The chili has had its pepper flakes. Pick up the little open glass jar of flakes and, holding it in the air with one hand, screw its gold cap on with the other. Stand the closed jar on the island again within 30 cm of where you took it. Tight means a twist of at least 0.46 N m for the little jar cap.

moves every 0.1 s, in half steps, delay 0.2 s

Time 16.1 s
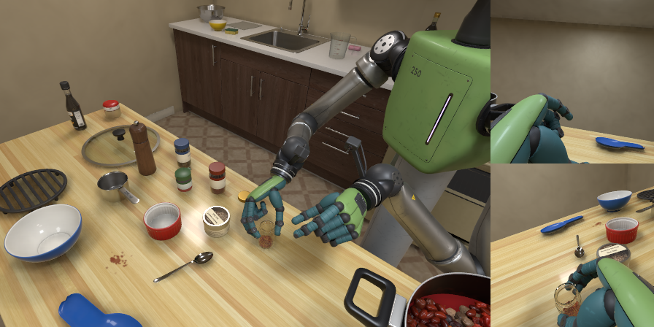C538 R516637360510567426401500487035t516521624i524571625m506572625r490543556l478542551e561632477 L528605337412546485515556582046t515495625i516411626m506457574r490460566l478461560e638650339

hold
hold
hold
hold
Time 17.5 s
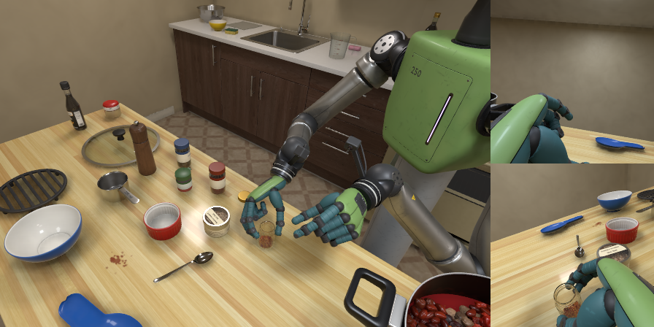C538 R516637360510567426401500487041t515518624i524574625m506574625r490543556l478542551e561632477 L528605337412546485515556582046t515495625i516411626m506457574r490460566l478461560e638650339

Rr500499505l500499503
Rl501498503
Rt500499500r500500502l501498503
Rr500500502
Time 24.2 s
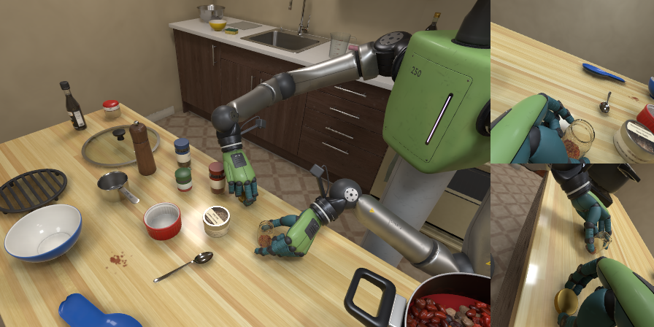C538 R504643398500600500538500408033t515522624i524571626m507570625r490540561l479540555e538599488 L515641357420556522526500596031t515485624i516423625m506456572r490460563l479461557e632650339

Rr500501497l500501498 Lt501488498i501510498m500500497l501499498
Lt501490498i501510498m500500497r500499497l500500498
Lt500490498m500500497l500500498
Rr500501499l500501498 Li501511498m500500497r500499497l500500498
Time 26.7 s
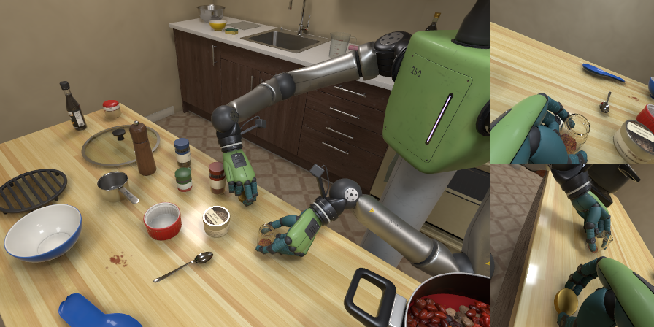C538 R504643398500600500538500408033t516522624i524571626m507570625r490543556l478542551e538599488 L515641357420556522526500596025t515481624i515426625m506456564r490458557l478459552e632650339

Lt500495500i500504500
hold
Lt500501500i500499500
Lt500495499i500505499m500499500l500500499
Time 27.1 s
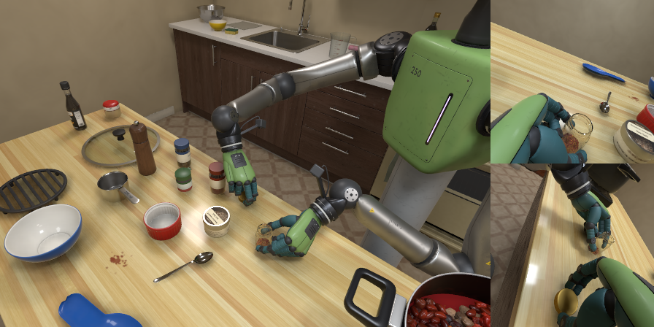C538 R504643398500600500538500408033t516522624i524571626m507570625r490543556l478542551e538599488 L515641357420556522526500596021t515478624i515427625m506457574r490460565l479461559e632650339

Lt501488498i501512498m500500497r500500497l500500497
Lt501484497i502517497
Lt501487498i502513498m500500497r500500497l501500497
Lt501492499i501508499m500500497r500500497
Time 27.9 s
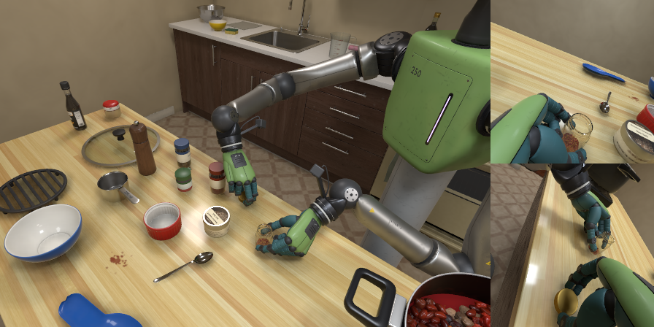C538 R504643398500600500538500408033t516522624i524571626m507570625r490543556l478542551e538599488 L515641357420556522526500596020t515477624i515428625m506457568r491460560l479460554e632650339

Lt502485497i502515497
Li502515496m500499498r499499498l500499499
Lt501483496i502517496m500499498r499499498l500499499
Ll500499499
Rt500512498i499492498 Lm500499499r500499499l500499499
hold
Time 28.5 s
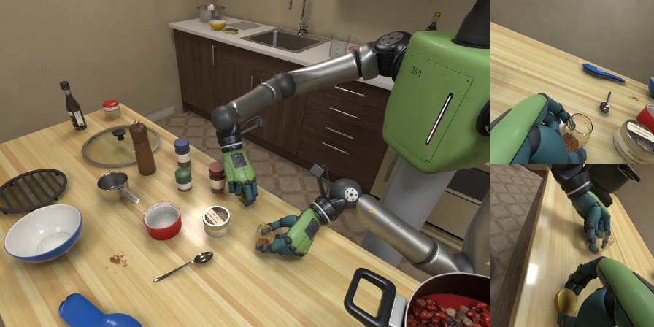C538 R504643398500600500538500408033t516522624i524571626m507570625r490543556l478542551e538599488 L515641357420556522526500596019t515477624i515429625m506456563r490458557l479459552e632650339

hold
Lt501488498i501512498
Lt500497499i500503499
Lt500501500i500499500
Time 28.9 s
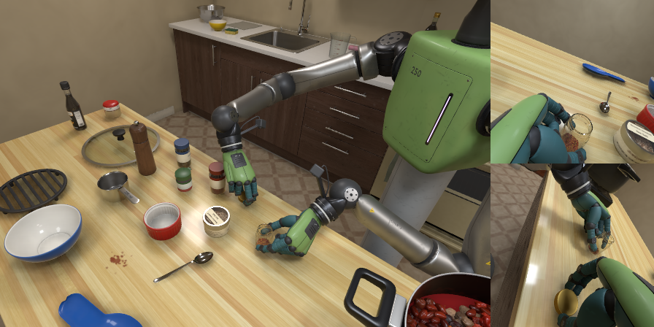C538 R503643398500600500538500408034t515521624i524570625m507570625r490543556l478542551e538599488 L515641357420556522526500596021t515477624i515428625m506455563r490458556l478458551e632650339

Lt500501500i500499500
Lt500502500i500499500
Lt500502500i500498500
Lt500503500i500497500
Lm500501501r500500501l500501501
Rt502513498 Li500499500m500501505r500500503l500502503
Lm500502507r500501503l501503504
Lt500496500i500504500m500501510r500502508l501502507
Lt500495500i500506500
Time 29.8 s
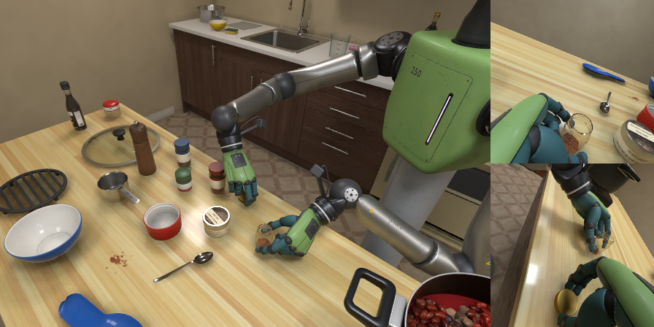C538 R503643398500600500538500408033t515521624i524570625m507570625r490543556l478542551e538599488 L515641357420556522526500596026t515482624i515424626m506456566r490458558l478460553e632650339

Li500506500
Lt500501500i500502500
Lt501494499i501508498m500499500
Lt501487498i502514497m500500497r500500497l500500498
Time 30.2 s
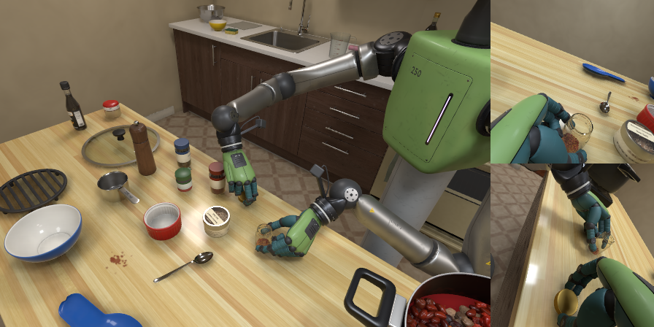C538 R503643398500600500538500408033t515521624i524570625m507569625r490543556l478542551e538599487 L515641357420556522526500596021t515478624i515428626m506457574r490460565l479461559e632650339

Lt501482496i502517496l501500497
Lt501486497i501513497m500500497r500500497
Lt501492498i501508498m500500497r500500497l501499497
Lt501494499i501506499m500500497r500500497
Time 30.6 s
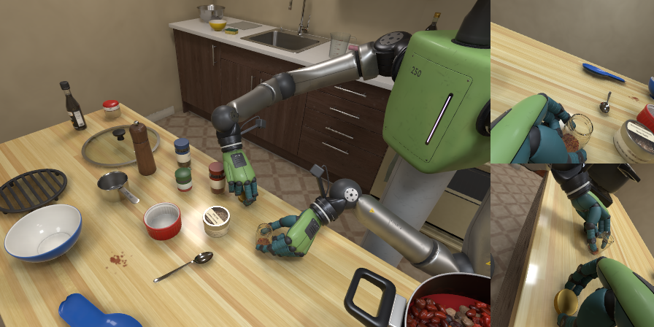C538 R503643398500600500538500408033t515521624i524570625m507569625r490543556l478542551e538599487 L515641357420556522526500596019t515477624i515430625m506457571r490460563l479461557e632650339

Lm500500497r500500497l500500498
Lt501492499i501507499m500500497r500499497l500500498
Lt501487497i501513497m500500497
Lt502485496i502515496l500499498
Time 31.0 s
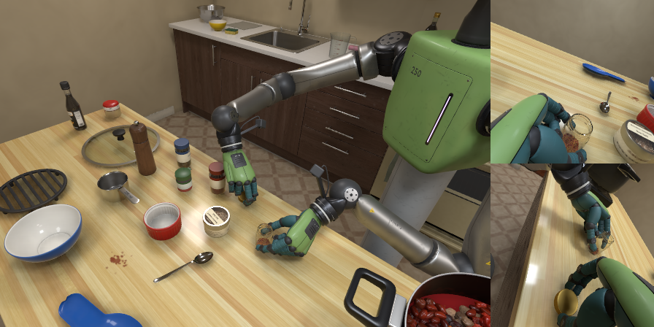C538 R503643398500600500538500408033t515521624i524570625m507569625r490543556l478542551e538599487 L515641357420556522526500596020t515478624i515429625m506457567r490460559l479461554e632650339

Lt501484496i502517496m500499498r499499499
Lm500499498l500499499
Lr500499499l500499499
Lm500499499r500499499
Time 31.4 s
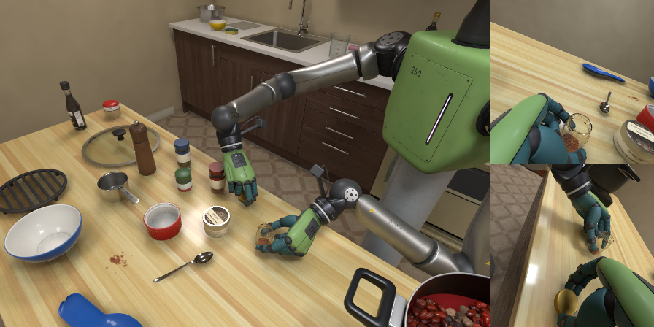C538 R503643398500600500538500408033t515521624i524570625m507569625r490543556l478542551e538599487 L515641357420556522526500596019t515477624i515430625m506456564r490459557l479460552e632650339

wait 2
Lt501491498i501510498
Lt500498500i500502500
Lt500501500i500499500
Lt500501500i500499500
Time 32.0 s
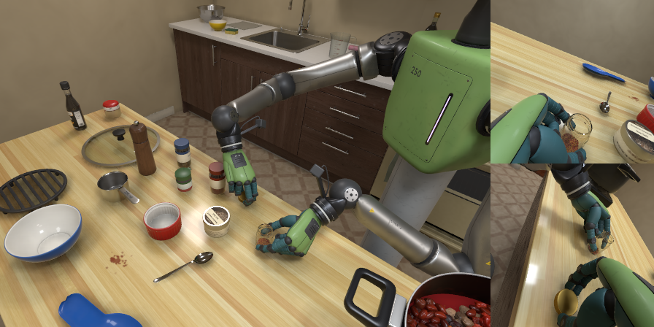C538 R503643398500600500538500408033t515521624i524570625m507569625r490543556l478542551e538599487 L515641357420556522526500596020t515477624i515429625m506455563r490458557l478459551e632650339

Lt500502500i500498500
Lt500502500i500498500
Lt500507500i500493500m500501503r500501502l500501501
Lt500512500i500488500m500502507r500503503l501503503
Lt500514500i500486500m500502508r500501506l501502505
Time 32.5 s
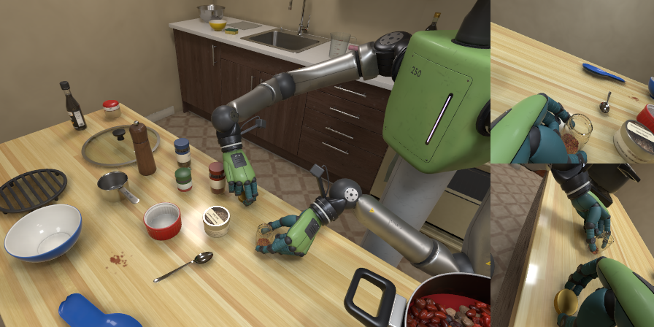C538 R503643398500600500538500408033t515521624i524570625m507569625r490543556l478542551e538599487 L515641357420556522526500596027t514482624i515425626m506455564r490458557l478459552e632650339

Lm500500506r500500504
Lm500499504r500501503
Lm500499503r500500502l500500502
Lm500500502r500500502
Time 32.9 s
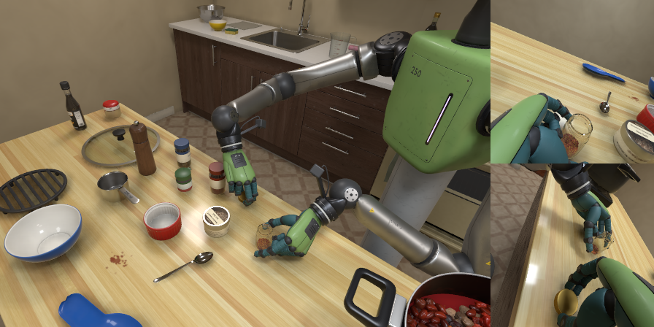C538 R503643398500600500538500408033t515521624i524570625m507569625r490543556l478542551e538599487 L515641357420556522526500596046t514495624i515411626m506457572r490460562l479461556e632650339

Lr500500502l500500502
Lr500500502
L501500498l500500502
hold
L501500496
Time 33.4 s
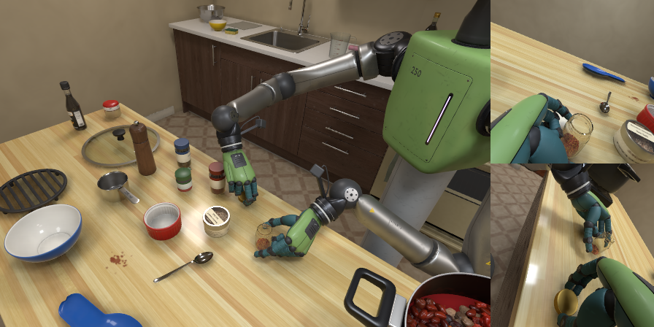C538 R503643398500600500538500408033t515521624i524570625m507569625r490543556l478542551e538599487 L515641357420556522526500596047t514496624i515411626m506456574r490460566l478461559e632650339

hold
L501500496
hold
L500500497
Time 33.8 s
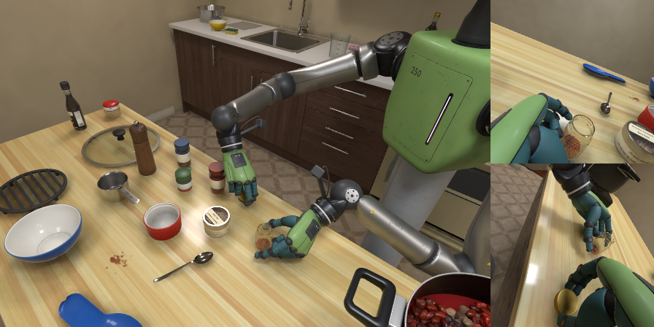C538 R503643398500600500538500408033t515521624i524570625m507569625r490543556l478542551e538599487 L515641356420556522526500596047t514496624i515411626m506456574r490460566l478461560e632650339

L500500497
L501500496
L501500496
L496500495
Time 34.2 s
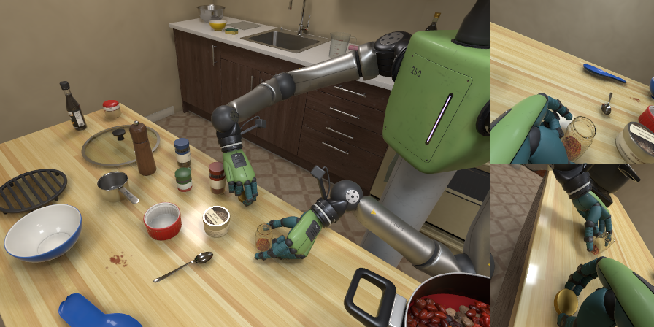C538 R503643398500600500538500408033t515521624i524570625m507569625r490543556l478542551e538599487 L515641355420556522526500596047t514496624i515411626m506456574r490460566l478461560e632649338

L492500494
L490500498
L492500501
hold
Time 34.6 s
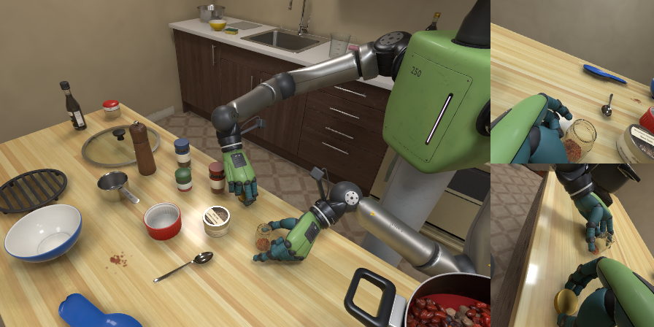C538 R504643398500600500538500408033t515521624i524570625m507569625r490543556l478542551e538599487 L514641354420556522526500596047t514496624i515411626m506456574r490460566l478461560e631649338

hold
Lt500497501
L497500500t500494501i500504500
hold
L497500500t500498500i500504500
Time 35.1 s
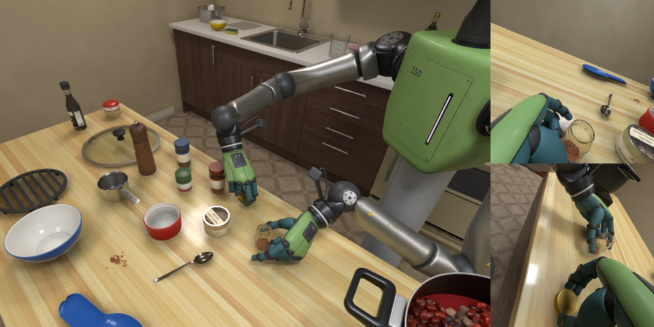C538 R503643398500600500538500408033t515521624i524570625m507569625r490543556l478542551e538599487 L513641355420556522526500596045t515494625i515411626m506456574r490460566l478461560e631649338

L497500500t500499500i500504500
L496500502t500499500i500504500
Lt500498500i500504500
Li500504500
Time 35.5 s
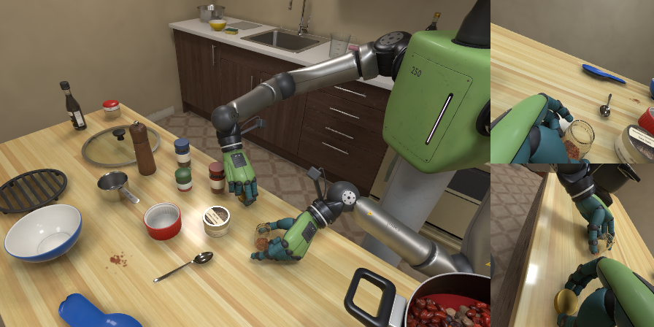C538 R503643398500600500538500408033t515521624i524570625m507569625r490543556l478542551e538599487 L512641355420556522526500596039t515490625i515417626m506456574r490460566l478461560e630649339

Li500505500
Lt500502500i500505500
Li500506500
Li500506500
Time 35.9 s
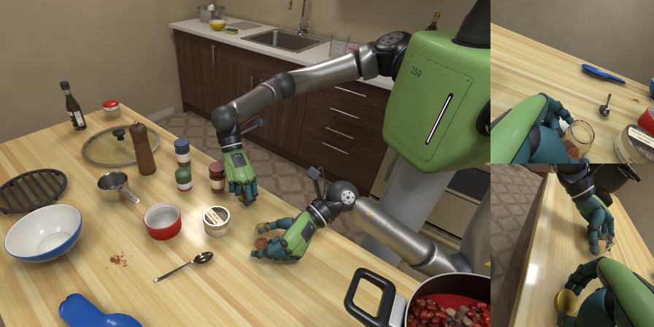C538 R503643398500600500538500408033t515521624i524570625m507569625r490543556l478542551e538599487 L512641355420556522526500596035t515489625i515422626m506456574r490460566l478461560e630649339

Li500506500
Lt500502500i500506500
Li500506500
Li500506500
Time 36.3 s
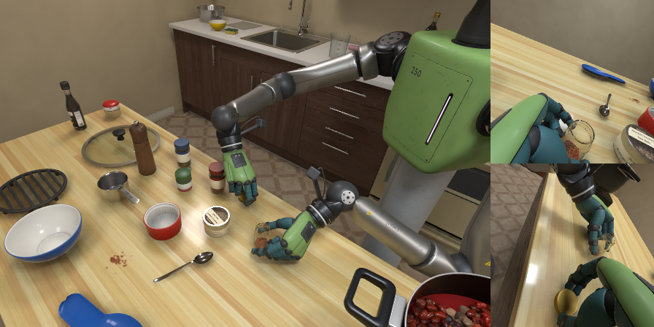C538 R504643398500600500538500408033t515521624i524570625m507569625r490543556l478542551e538599487 L512641355420556522526500596033t515491625i515429626m506457574r490460566l478461560e630649339

Li500506500
Li500507500
Li501507500
Li501507500
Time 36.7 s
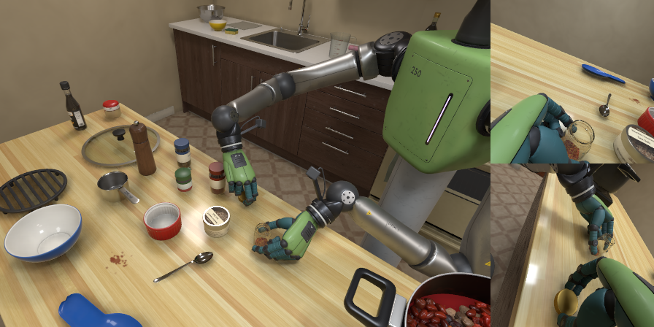C538 R503643398500600500538500408033t515521624i524570625m507569625r490543556l478542551e538599487 L512641355420556522526500596031t514493625i515437626m506457574r490460566l478461560e630649339

Li501507500
Li501507499
Lt501496500i501505498l501500499
Lt501490499i501508496m500500498r500499498l501499498
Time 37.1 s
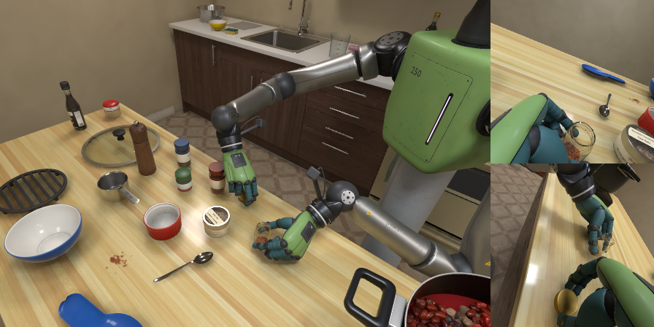C538 R503643398500600500538500408033t515521624i524570625m507569625r490543556l478542551e538599487 L512641355420556522526500596028t514493625i516444627m506457574r490460566l478461560e630649339

Lt501484499i502511495m500500497r500500497l501500497
Lt501486499m500500497r500500497l501500497
Lt501485499i503514496m500500497r500500497
Li502514496m500500497r500500497l500500497
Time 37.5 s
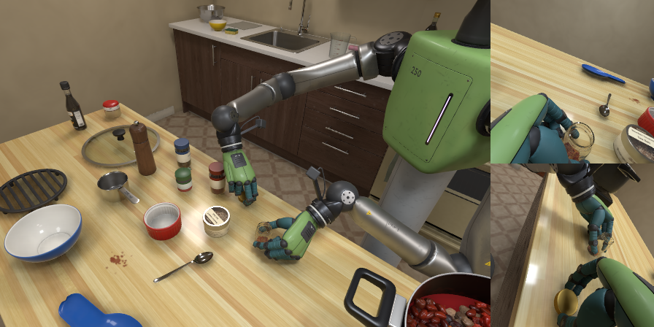C538 R503643398500600500538500408033t515521624i524570625m507569625r490543556l478542551e538599487 L512641355420556522526500596024t515491624i517447625m506456572r490460563l479461557e630649339

Li501514495m500500497r500500497
hold
Lm500500497r500499497l500499498
hold
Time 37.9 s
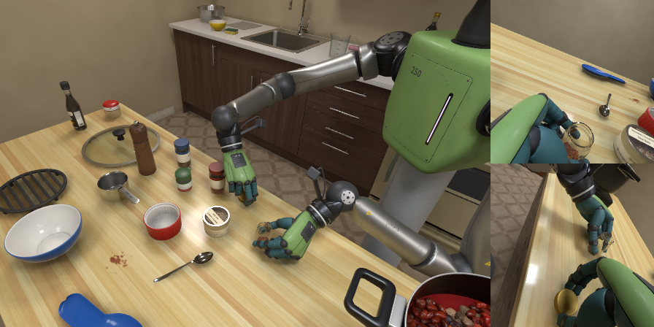C538 R503643398500600500538500408033t515521624i524570625m507569625r490543556l478542551e538599487 L512641355420556522526500596023t514490624i516447626m506456568r490460560l479461554e630649339

Lm500500497l500499498
Lm500500497r499499499
hold
Lt502479498i504519492m500499499r500498499l500499500
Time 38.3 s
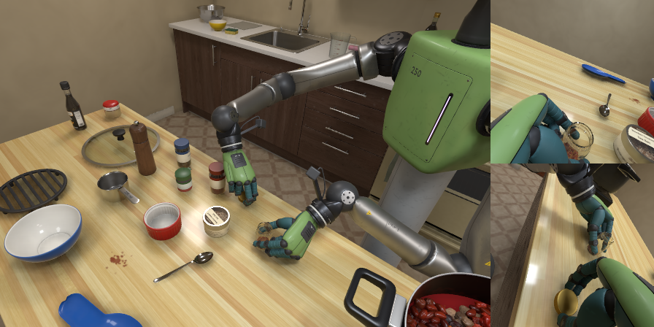C538 R503643398500600500538500408033t515521624i524570625m507569625r490543556l478542551e538599487 L512641355420556522526500596023t514490624i516448626m506456565r490459557l479460552e630649339

Lt503467493i506530484m500499500
Lt504463492i507533481
Lt504461490i507535480l500499499
hold
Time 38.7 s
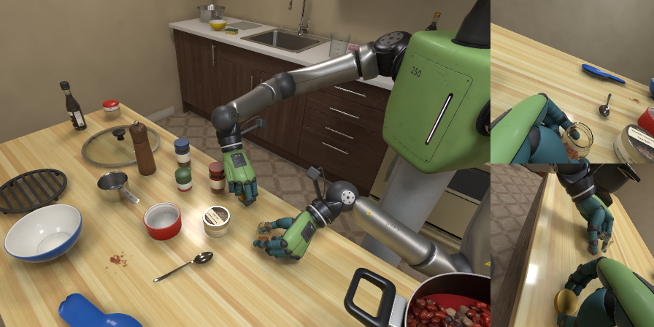C538 R503643398500600500538500408033t515521624i524570625m507569625r490543556l478542551e538599487 L512641355420556522526500596020t514488624i517450625m506455563r490457557l478459552e630649339

hold
Li507534480
hold
hold
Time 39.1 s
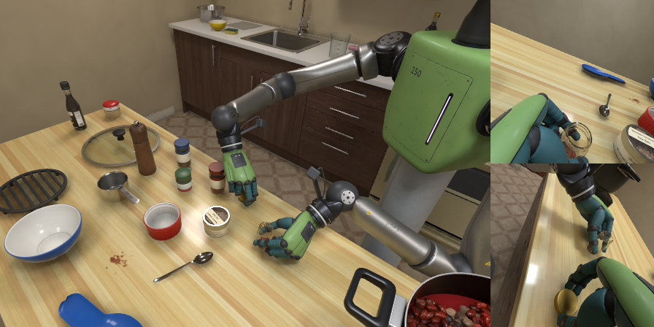C538 R503643398500600500538500408033t515521624i524570625m507569625r490543556l478542551e538599487 L512641355420556522526500596020t514488624i517450625m506455563r490457556l478458551e630649339

hold
R500474500 L503488507500502500500
R503442500 L508474516500504500500
R507416497499498502500 L512462525502506501500t506462491r499500499e489498502
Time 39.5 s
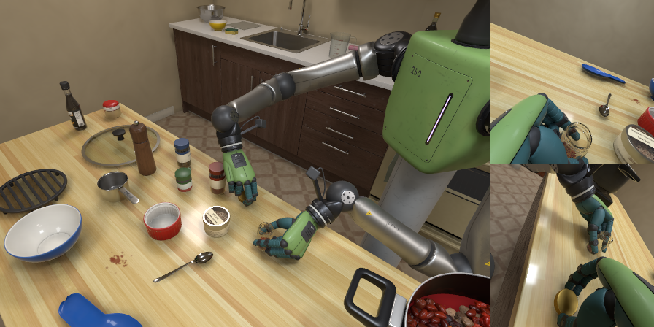C538 R504643398500600501538500408033t515521624i524570625m507569625r490543556l478542551e537599488 L512641355420556522527500596020t514488624i517450625m506455563r490457556l478458551e630649339

R512400494500496500500 L513456531502508501500e486498502
R526394487501494498500 L517456539500512503500e490500503
R544394479500490500500t502514497m499496499 L521458547500518503500e494500501
R561404472500486500500 L522466552500522503500e500500497
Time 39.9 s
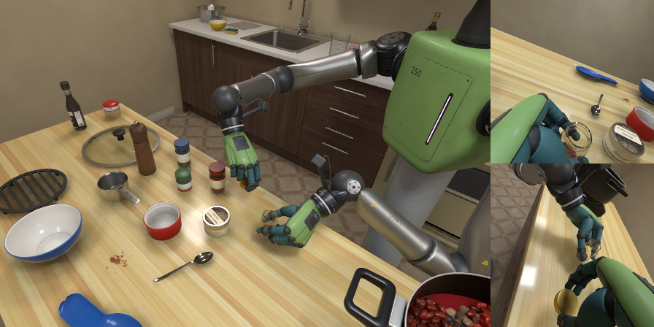C538 R506623397500600500540500408033t515521624i524570625m507569625r490543556l478542551e534590487 L515632361421555526532500595020t515488624i517450625m506455563r490457556l478458551e628649340

R573414463500484500500 L522474552502522504500e503500495
R573430456500484500500 L520480548502522504500
R561452452500488500500 L517482539502518504500
R538482453500492497500 L510488527502512501500
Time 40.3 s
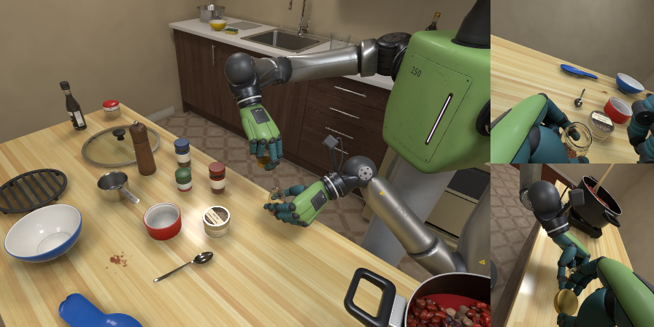C538 R520603390499600500549500413033t516522624i524570625m506570625r490543556l478542551e531582481 L520625373425553539546500589020t515488624i517450625m506455563r490457556l478458551e628649339

R518504461 L507494517502508501500
R506508477500498500500
R500504493 L502498501
hold
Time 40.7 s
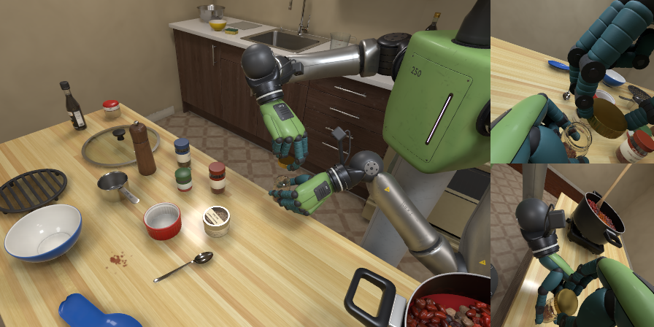C538 R527600380500600500554500416033t516522624i524570625m506570625r490543556l478542551e530582474 L522623379427551546553500585020t515488624i517450625m506455563r490457556l478458551e629649339

R499500502498500499500
R500500500t501513498 L500500500
R500504500
R500520497498500503500
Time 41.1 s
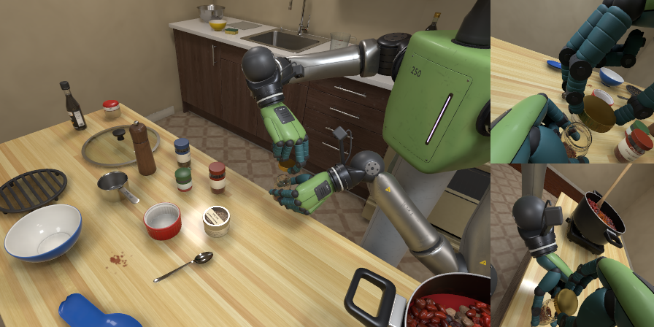C538 R527600380500600499554499416033t516522624i524570625m506570625r490543556l478542551e530582474 L522623379427551546553500585020t515488624i517450625m506455563r490457556l478458551e628649339

R498538496497500505500
R497542498498500503500
R498532499e504510508
R500518500499500502500
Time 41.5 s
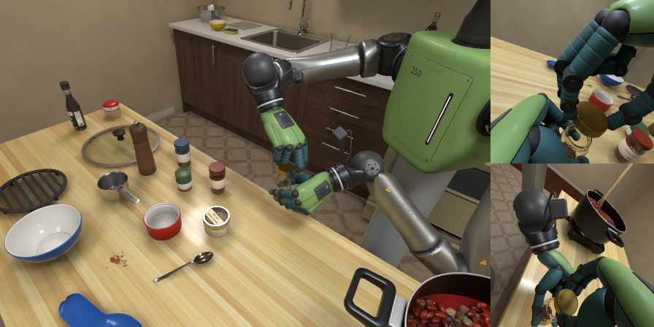C538 R526605379498600498554499416033t516522625i524570625m506570625r490543556l478542551e531586475 L522623379427551546553500585020t515488624i517450625m506455563r490457556l478458551e629649339

hold
hold
Rt500513497m501496499
hold
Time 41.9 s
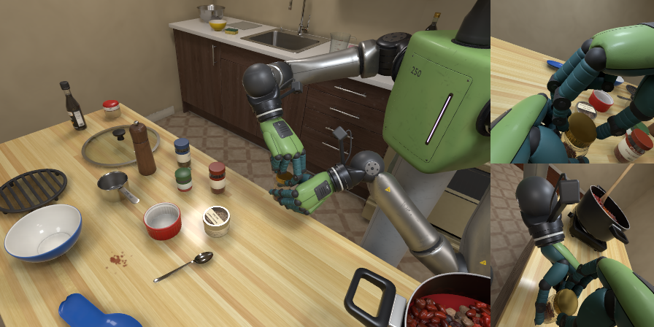C538 R526609379497600497554499416033t516522625i524570625m506570625r490543556l478542551e531586476 L522623379427551546553500585020t515488624i517450625m506455563r490457556l478458551e629649339

R500502500
R500504500
R500508500
R500510500
